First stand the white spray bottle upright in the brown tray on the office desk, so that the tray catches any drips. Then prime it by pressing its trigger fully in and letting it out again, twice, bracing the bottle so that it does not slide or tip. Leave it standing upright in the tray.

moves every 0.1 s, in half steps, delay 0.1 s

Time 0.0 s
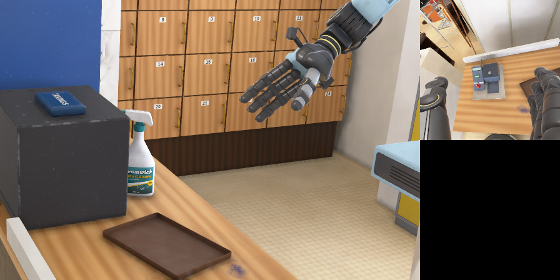C519 R545608625439559447457532585152t500408676i530590678m500590678r470590678e668485654

hold
R496500509501500498500t500503500i500497500m500497500r500497500
R490504522505502496500t500507500i500493500m500493500r500493500
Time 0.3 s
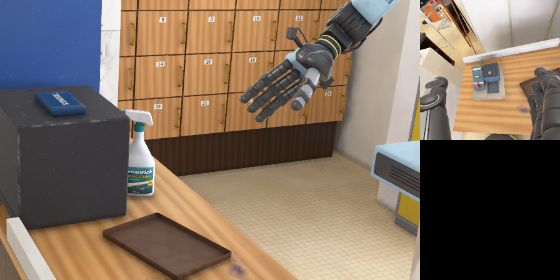C519 R545608625440560447458532585152t500408676i530589678m500589678r470589678e668485654

R480506539510504493500t500510500i500490500m500490500r500490500
R473508551513506488500t500510499i500490499m500490499r500490499
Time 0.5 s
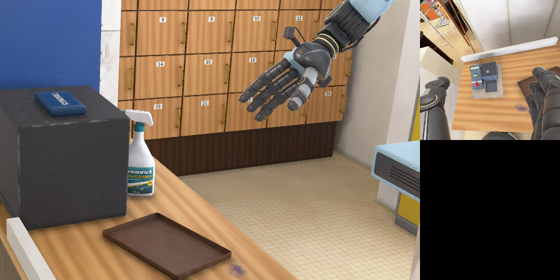C519 R543608629440563450459530586145t500414677i530583679m500583679r470583679e667485654

R466512564516506485500t500509499i500490499m500490499r500490499
R459514576520508482500t500508500i500490500m500490500r500490500
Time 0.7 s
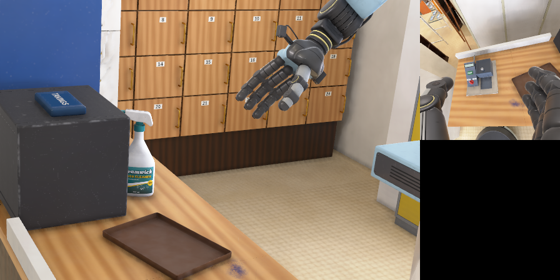C519 R540610636443569455463527589132t500420676i530576678m500576678r470576678e664485655

R454516586522510481500t500507500i500490500m500490500r500490500
R451518591522510481500t500507500i500489500m500489500r500489500
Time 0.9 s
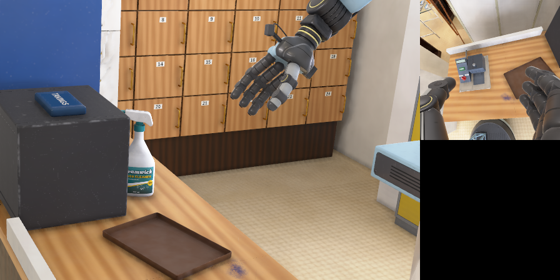C519 R535612645447576462468523592122t500425676i530570678m500570678r470570678e660486656

R450518593522510481500t500507500i500489500m500489500r500489500
R450518595520510482500t500507499i500489500m500489500r500489500
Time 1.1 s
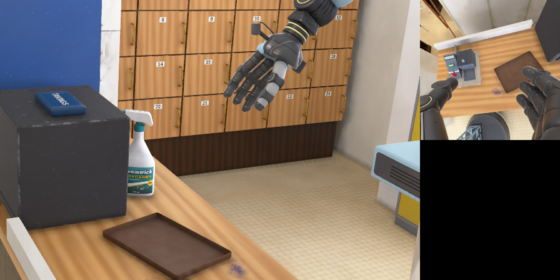C519 R530614655451582470472518594111t500429676i530563678m500563678r470563678e653487658

R452518595518510484500t500508499i500489500m500489500r500489500
R452518595518510484500t500509500i500488500m500488500r500488500
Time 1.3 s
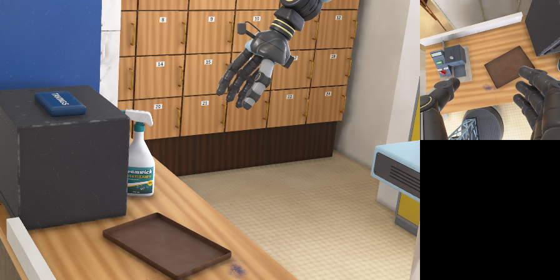C519 R525616665455586476476514596100t500433676i530556678m500556678r470556678e646488659

R450518593517510487500t500509500i500495500m500495500r500495500
R450520593514510490500t500510500i500495500m500495500r500495500e431522505
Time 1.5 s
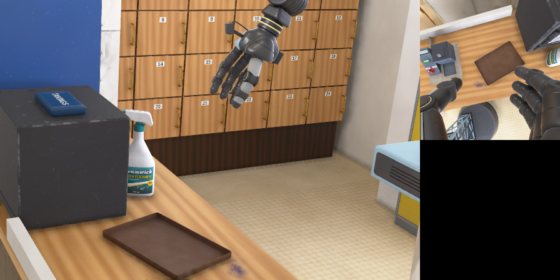C519 R519618676460590483480509598090t500437676i530551678m500551678r470551678e639490661

R452522595512510492500t500510500i500496500m500496500r500496500
R454520594511510495500t500510500
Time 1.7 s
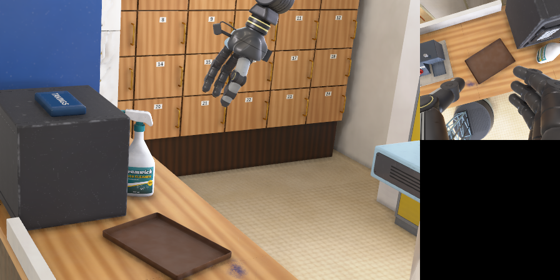C519 R514620686462592488484506598083t500443676i530549678m500549678r470549678e632493661

R452520595510508497500t500502500
R453520597508508500500t500508500i500494500m500494500r500494500
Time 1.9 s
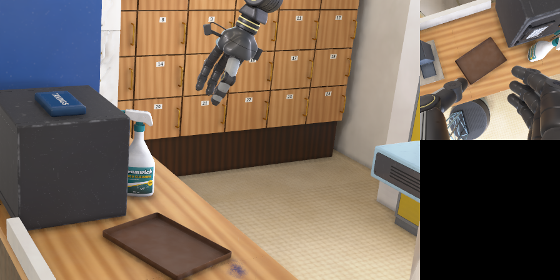C519 R509622696463593492487503599077t500447676i530547678m500547678r470547678e625496664

R454520594505508503500t500502500i500499500m500499500r500499500
R454520594504508505500t500502500i500499500m500499500r500499500
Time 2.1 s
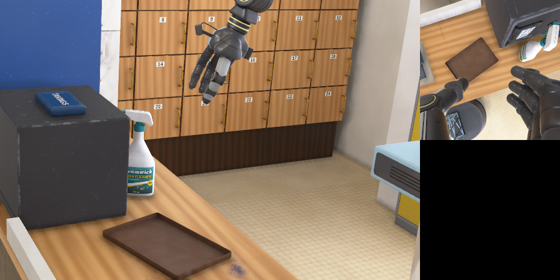C519 R504624706463593495489501599071t500450676i530544678m500544678r470544678e619499667

R454522594503506510500t500501500i500502500m500502500r500502500
R452522595503506512500
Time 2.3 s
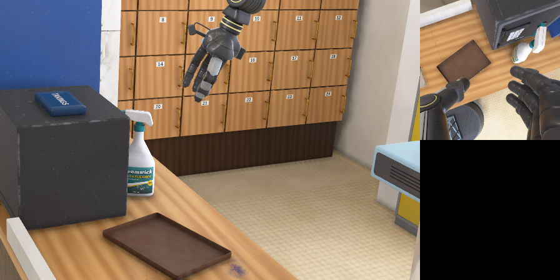C519 R499627716461592496491500600072t500450676i530545678m500545678r470545678e613503672

R452524595501506512500
R452524593500504515500t500501500
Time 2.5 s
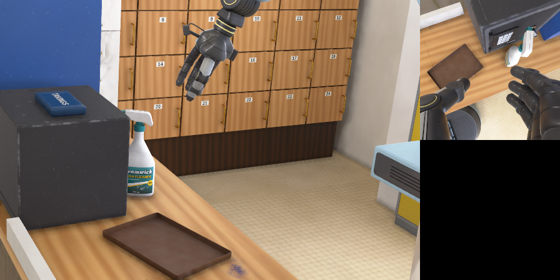C519 R494629726457590498494499600072t500450676i530546678m500546678r470546678e609507678

R453528589499504517500
R453528584499504517500e470540563
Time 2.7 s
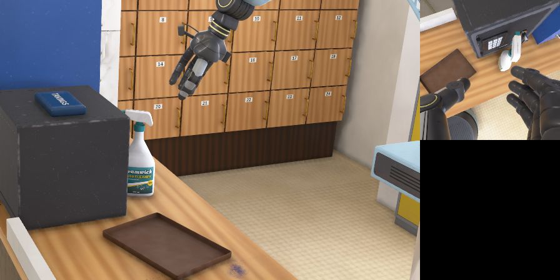C519 R489632736453588498495500600072t500451676i530546678m500546678r470546678e605511685

R456528573501504516500e473540558
R457528560500504515500
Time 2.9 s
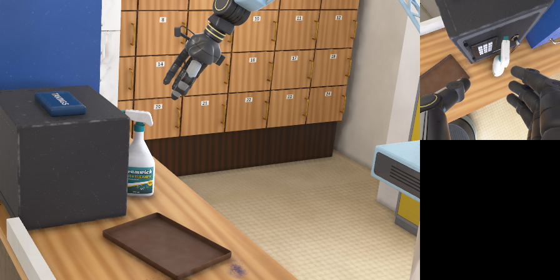C519 R484635744448586498496500600072t500451676i530546678m500546678r470546678e602515691

R462530548500502515500
R467532537499502513500
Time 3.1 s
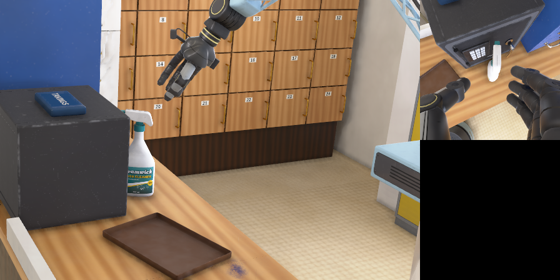C519 R480638749446584499497500600072t500451676i530546678m500546678r470546678e601518694

R473530520499502511500
R476526505498502509500
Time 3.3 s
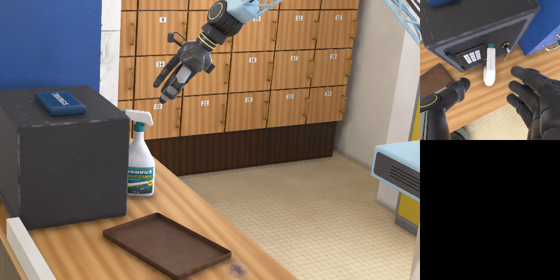C519 R476642753442582499498500600072t500451676i530546678m500546678r470546678e598523701

R485518498500500506500
hold
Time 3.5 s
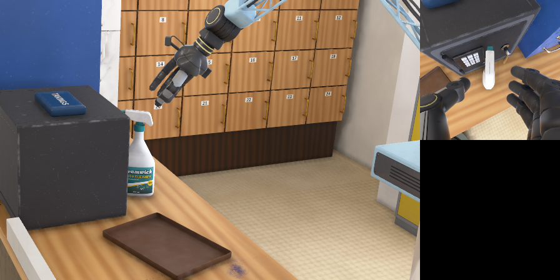C519 R474644753440580498498500600072t500451676i530546678m500546678r470546678e598525703

hold
R501500498
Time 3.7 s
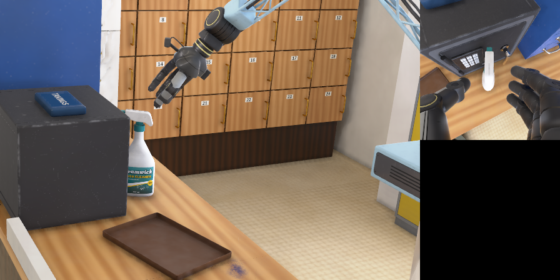C519 R474644753440580498498500600072t500451676i530546678m500546678r470546678e598525703

hold
R498502501t500502500i500498500m500498500r500498500
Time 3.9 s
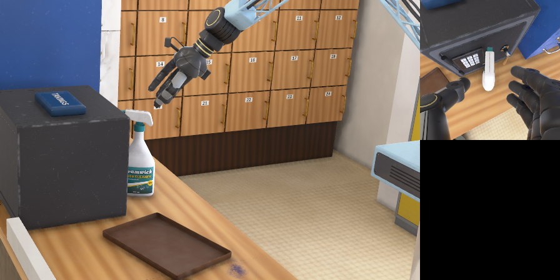C519 R474644752440580498498500600072t500451676i530546678m500546678r470546678e598525703

R494506500t500506500i500494500m500494500r500494500
R487514498t500509500i500491500m500491500r500491500
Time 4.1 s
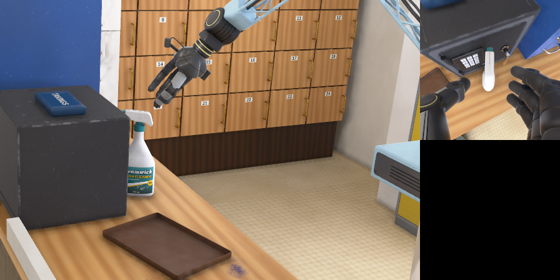C519 R474645752440580498498500600069t500452676i530544678m500544678r470544678e598525704

R478522496500498500500t500511500i500489500m500489500r500489500
R472526498t500501500i500499500m500499500r500499500
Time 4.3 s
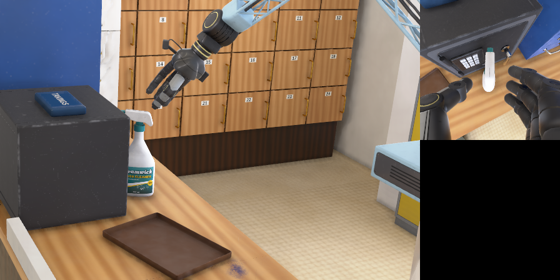C519 R471647752440580498497500600057t500458676i530538678m500538678r470538678e596527704

R470530498t500507498i500497499m500497499r500497499
R470532498501498502500t500502500i500498500m500498500r500498500
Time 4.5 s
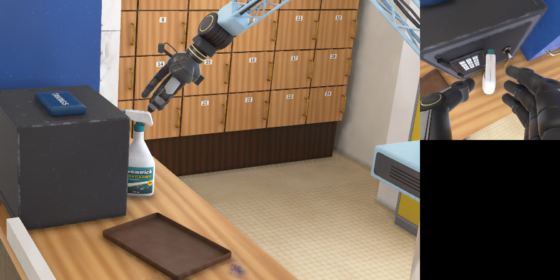C519 R468650752440580498497500600055t500459676i530538678m500538678r470538678e593531705

R472530498t500505500i500495500m500495500r500495500
R477528500t500502500i500499500m500499500r500499500
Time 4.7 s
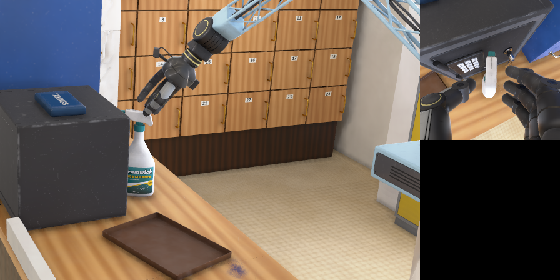C519 R465654752440580497496500600049t500462676i530535678m500535678r470535678e590534706

R481524499t500511498i500495499m500495499r500495499
R485520498t500501500i500499500m500499500r500499500
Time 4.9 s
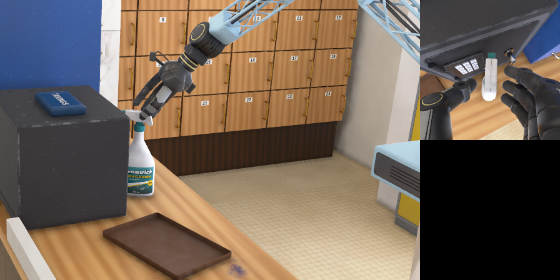C519 R463657752440580497496500600046t500465675i530534678m500534678r470534678e589537707

R489514499t500503500i500496500m500496500r500496500
R493512498t500503501i500496501m500496501r500496501
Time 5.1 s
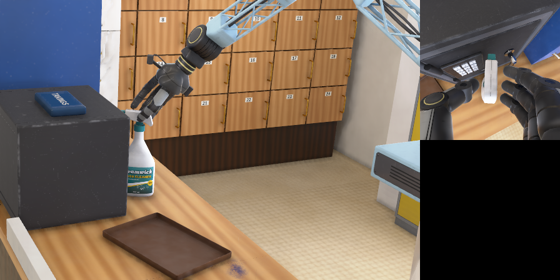C519 R462658751440580497496500600042t500467675i530532678m500532678r470532678e587538707

hold
R498500499t500504500i500496500m500496500r500496500
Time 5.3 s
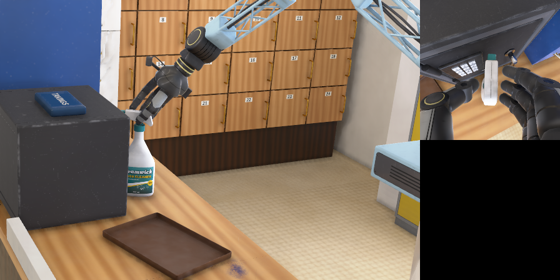C519 R461659751440580497496500600037t500469676i530529678m500529678r470529678e587539707

R500498500t500504500i500495500m500495500r500495500
Rt500505500i500495500m500495500r500495500
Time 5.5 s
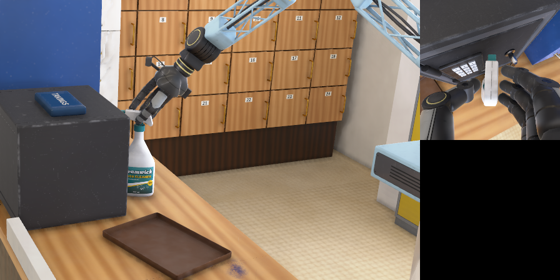C519 R461659751439580497496500600033t500471676i530527678m500527678r470527678e587539707

Ri500495500m500495500r500495500
Rt500504500i500495500m500495500r500495500
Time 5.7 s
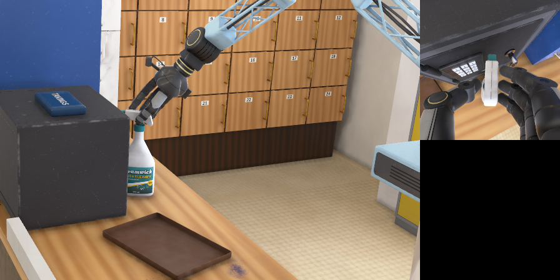C519 R461659751439580497496500600027t500474676i530524678m500524678r470524678e587539707

Rt500504500i500495500m500495500r500495500
Rt500504500i500495500m500495500r500495500
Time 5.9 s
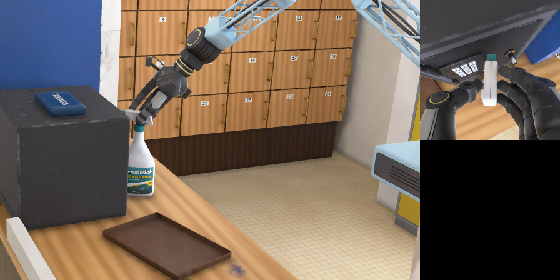C519 R461659751439580497496500600023t500476676i530521678m500521678r470522678e587539707

Rt500499500i500495500m500499500r500499500
Rt500505499i500497499m500497499r500497499
R502498499t500513495i500494497m500493497r500493497
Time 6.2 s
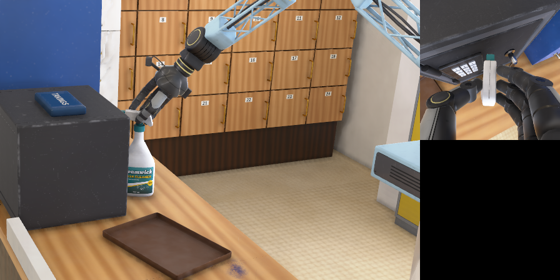C519 R461659751439580497496500600022t500475676i530519679m500520678r470521678e587539707

R510486499t500521491i500491496m500490496r500490496
R522472498t500521491i500490496m500490496r500489496
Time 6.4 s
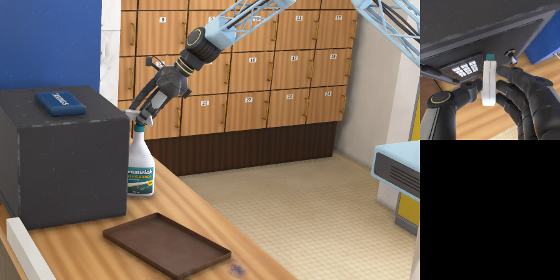C519 R462659751440580497496500600019t500477675i530519678m500519678r470520678e588538707

R536452494500498500500m500489496r500489496
R546440485500496500500i500490496
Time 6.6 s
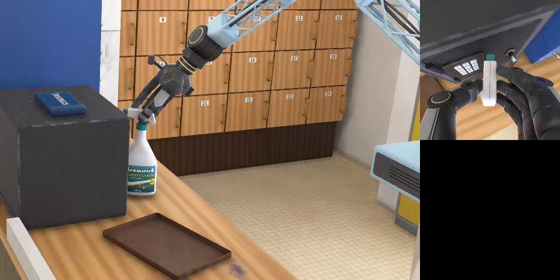C519 R465655750440580497495500600019t500478675i530519678m500519678r470520678e591534706

R552434464500494500500
R553444439500490500500
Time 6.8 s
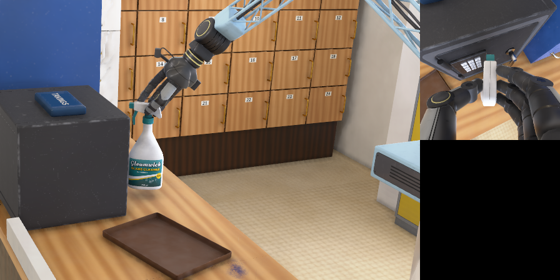C519 R470649748439579496493500600019t500478675i530519678m500519678r470520678e596528705

R546460414500484500500
R540478401499482498500e533458472
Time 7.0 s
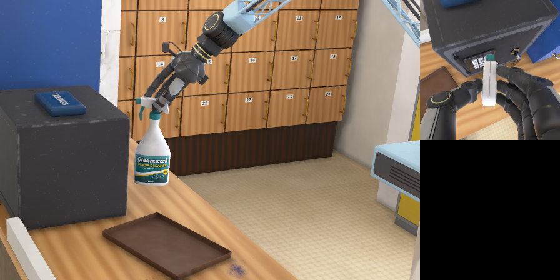C519 R475644739439579494488499599018t500478675i530519678m500519678r470520678e601521702

R532490395499482498500e525466472
R529494392500482500500e523470477
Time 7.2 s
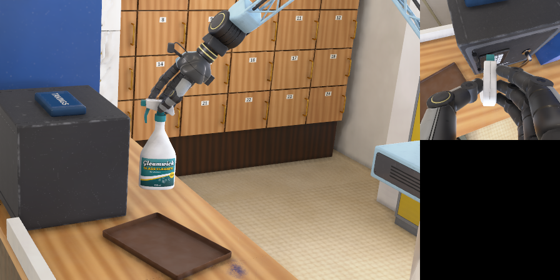C519 R478644728440580490482499598018t500478675i530519678m500519678r470520678e604518699

R530494394500480500500e521472479
R532494393500480500500e519476480
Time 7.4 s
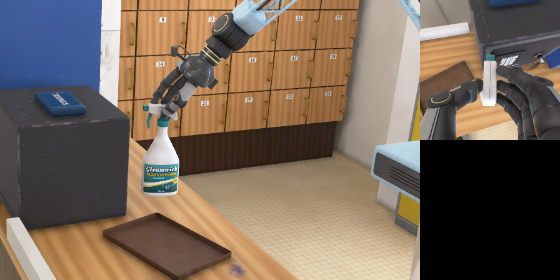C519 R481644716441580486475498597018t500478675i530519678m500519678r470520678e607514697

R530494394498480501500
R530494394499482498500
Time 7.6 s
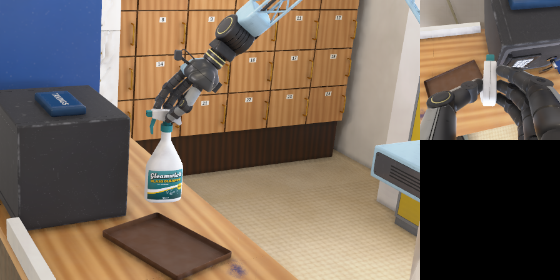C519 R484644705442579482469498595018t500478675i530519678m500519678r470520678e609512695

R530492396499482498500
R528494396500482500500
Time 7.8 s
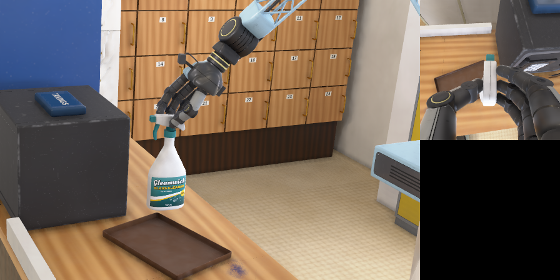C519 R487643693444580479463498593018t500478675i530519678m500519678r470520678e611510693

R526496403500482500500
R523502412498484501500
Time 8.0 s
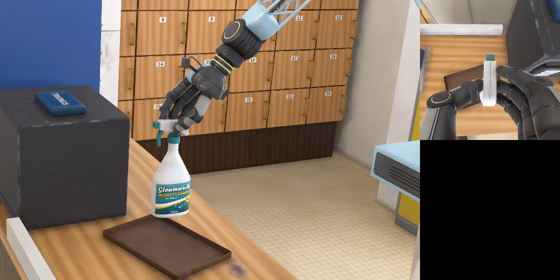C519 R490643683445580476457498590018t500478675i530519678m500519678r470520678e612508691

R515512421498486501500
R505520436500488500500
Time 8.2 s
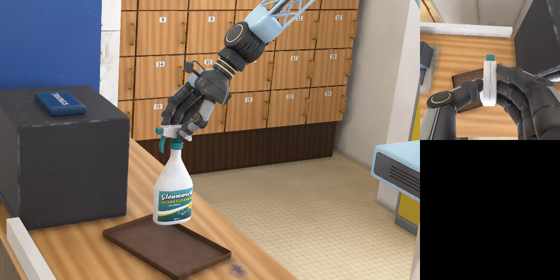C519 R492645674446580473453498588018t500478675i530519678m500519678r470520678e612508691

R494528458500490500500
R488532474
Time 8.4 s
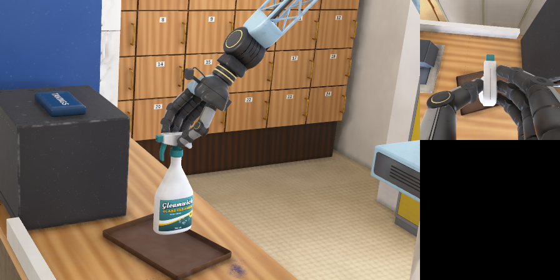C519 R491648669447580471449498586018t500478675i530519678m500519678r470520678e609510691

R487528491
R491520496
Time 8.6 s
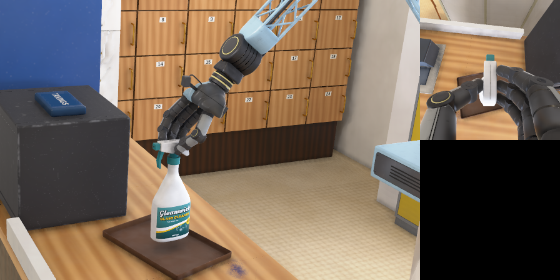C519 R489652668447580470449498586018t500478675i530519678m500519678r470520678e606513693

R496508499
hold
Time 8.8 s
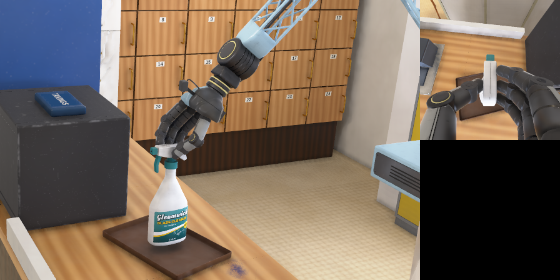C519 R488654667447580470449498586018t500478675i530519678m500519678r470520678e605515694

hold
hold
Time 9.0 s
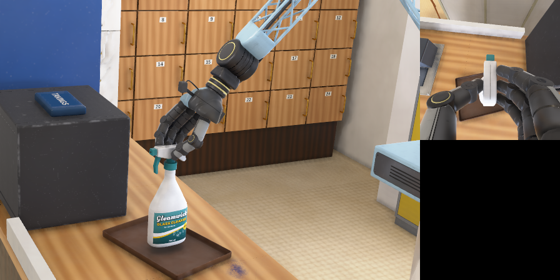C519 R488654667447580470449498586018t500478675i530519678m500519678r470520678e605515694

hold
hold
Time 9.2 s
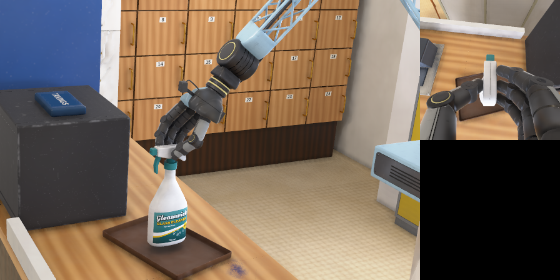C519 R488654667447580470449498586018t500478675i530519678m500519678r470520678e605515694

R504492501
hold
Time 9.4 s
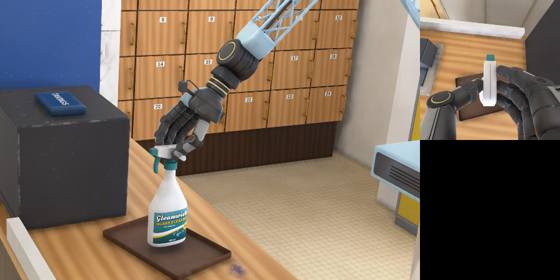C519 R488654667447580470449498586018t500478675i530519678m500519678r470520678e605514694

hold
hold
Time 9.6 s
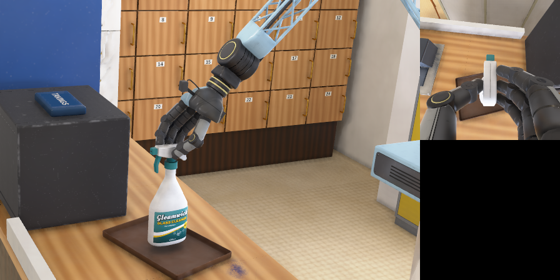C519 R489653667447580470449498586018t500478675i530519678m500519678r470520678e605514694

hold
R502498501
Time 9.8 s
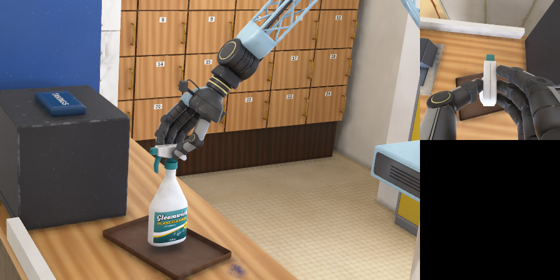C519 R489653667447580470449498586018t500478675i530519678m500519678r470520678e605514694

R502502501
R502506501
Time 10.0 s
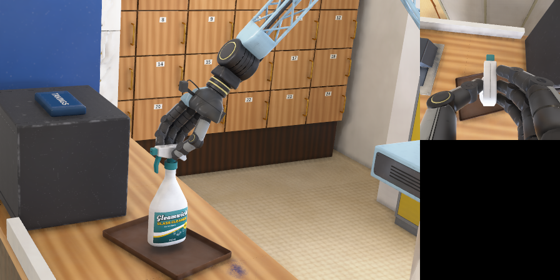C519 R489654667447580470449498586018t500478675i530519678m500519678r470520678e605515695

R502508501
R502508501
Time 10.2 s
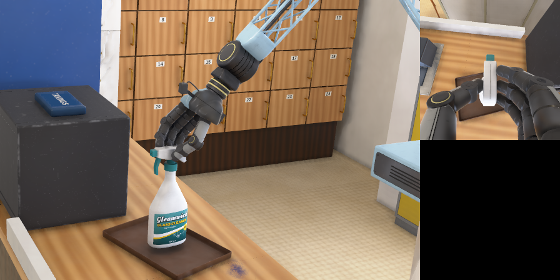C519 R489655667447580470449498586018t500478675i530519678m500519678r470520678e604516696

R502508501
R502506499
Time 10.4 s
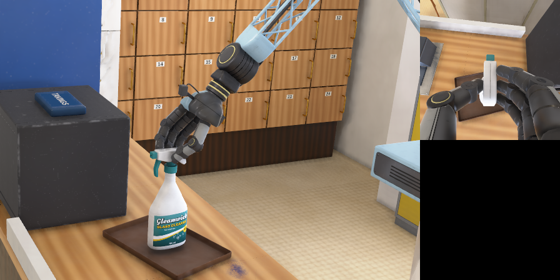C519 R489657668447580470449498586018t500478675i530519678m500519678r470520678e604517697

R502506499
R504506499
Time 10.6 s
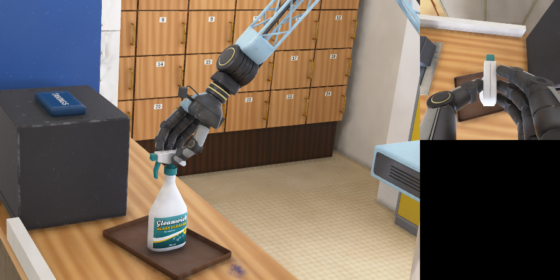C519 R488658667447580470449498586018t500478675i530519678m500519678r470520678e603517698

R504506501
R502494501
